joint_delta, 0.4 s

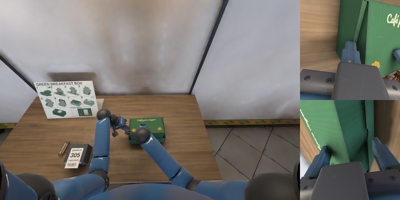R joints -45 0 106 -16 -88 130, 423 40 113, 41 2 -91, -91 -4 -42, 88. L joints 6 4 97 29 -101 2, 465 154 93, 3 -47 -88, 4 -88 47, 0. Torso joints 761. Base. Camera 104 0 880, 62 0 -79, 0 -100 0

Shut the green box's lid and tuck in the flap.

R511510456555471496506 L498500496497504499501 B500500500
